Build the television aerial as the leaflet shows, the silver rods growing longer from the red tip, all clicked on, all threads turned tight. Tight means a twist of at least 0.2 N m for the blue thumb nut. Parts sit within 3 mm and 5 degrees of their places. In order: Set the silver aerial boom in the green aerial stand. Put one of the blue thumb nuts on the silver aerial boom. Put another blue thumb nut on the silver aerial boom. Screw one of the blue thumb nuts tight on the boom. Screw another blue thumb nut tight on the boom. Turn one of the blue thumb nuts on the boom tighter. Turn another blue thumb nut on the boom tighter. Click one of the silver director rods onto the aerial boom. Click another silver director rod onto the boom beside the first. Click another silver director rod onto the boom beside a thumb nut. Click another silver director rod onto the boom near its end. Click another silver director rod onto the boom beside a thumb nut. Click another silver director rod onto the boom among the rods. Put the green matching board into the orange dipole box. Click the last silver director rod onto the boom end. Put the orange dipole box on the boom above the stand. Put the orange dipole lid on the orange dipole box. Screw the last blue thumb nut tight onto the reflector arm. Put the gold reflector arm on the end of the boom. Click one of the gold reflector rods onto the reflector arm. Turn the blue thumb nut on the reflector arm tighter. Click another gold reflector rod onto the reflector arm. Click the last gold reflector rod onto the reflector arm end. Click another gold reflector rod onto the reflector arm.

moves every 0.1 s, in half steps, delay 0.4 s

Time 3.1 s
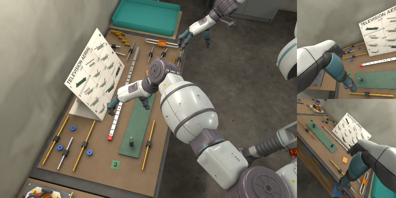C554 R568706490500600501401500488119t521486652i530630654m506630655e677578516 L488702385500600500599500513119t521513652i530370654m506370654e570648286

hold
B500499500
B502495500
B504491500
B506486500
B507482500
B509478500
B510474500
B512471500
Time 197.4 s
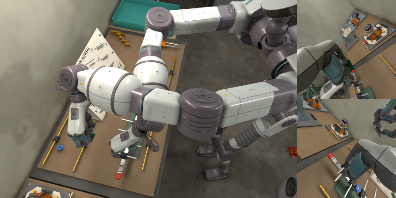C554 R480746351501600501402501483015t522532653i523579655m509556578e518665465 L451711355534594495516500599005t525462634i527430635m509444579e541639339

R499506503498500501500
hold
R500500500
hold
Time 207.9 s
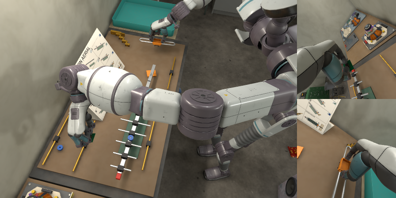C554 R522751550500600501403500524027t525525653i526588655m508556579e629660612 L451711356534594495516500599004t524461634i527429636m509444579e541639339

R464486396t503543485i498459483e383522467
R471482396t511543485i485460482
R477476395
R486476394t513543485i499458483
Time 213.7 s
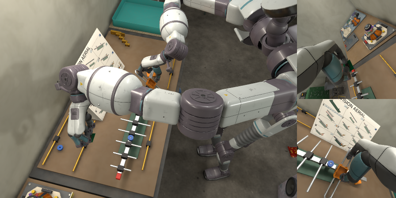C554 R510742467498600501406498535042t521515653i521601655m508554593e546678572 L451711355534594495516500599004t524461634i527429636m509444579e541639339

R488482577
R487486592
R485492600i500501500
R484496602501500497500
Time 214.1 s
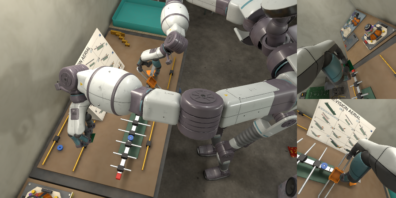C554 R508736475498600500406498534042t521515653i522599655m508554593e554673580 L451711355534594495516500599004t524461634i527429636m509444579e541639339

R484500602
R485506600e592484550
R485516597e588484543
R486526594e581490535
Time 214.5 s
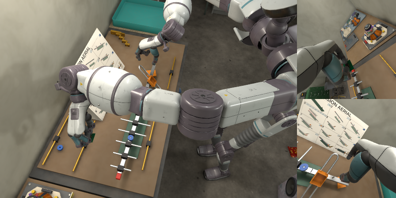C554 R505734495499600500406499535042t521515653i522600654m508554593e573670595 L451711356533594495516500599004t524461634i527429636m509444579e541639339

R488540589e565492524
R489550576e552498518
R490552554500500500500
R495552535
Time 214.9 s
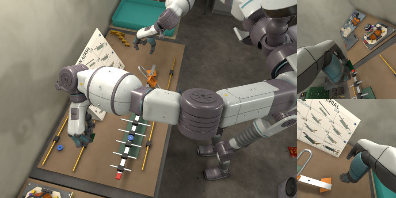C554 R502736517500600501406500534042t521515653i522600654m508554593e592667604 L451711355533594495516500599004t524461634i527429636m509444579e541639339

R497542518
R498528508
R499516503
hold
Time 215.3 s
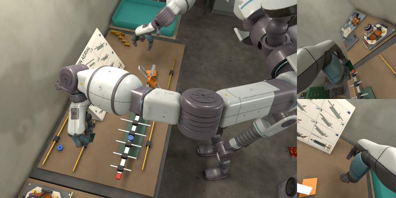C554 R500746531500600501406500534042t521515653i522600654m508554593e600667607 L451711356533594495516500599004t524461634i527429636m509444579e541639339

hold
hold
hold
R499482498502494499500i500501500
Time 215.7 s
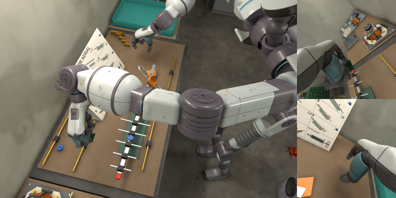C554 R500752533500600501406500534042t521515653i522600654m508554593e600668607 L451711355534594495516500599004t524461634i527429636m509444579e541639339

R495464496502488499500
R488444488503478498500
R484428484506470499500
R476418479506468499500
R474416476506466499500
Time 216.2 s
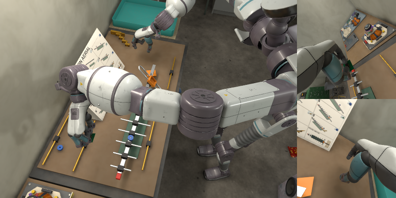C554 R500749533500600501405500532042t521515653i522601654m508554593e601667607 L451711356534594495516500599004t524461634i527429636m509444579e541639339

R472416472508464498500
R471418466507464500500
R469424456507464500500e460486487
R473436446507466500500e454482485
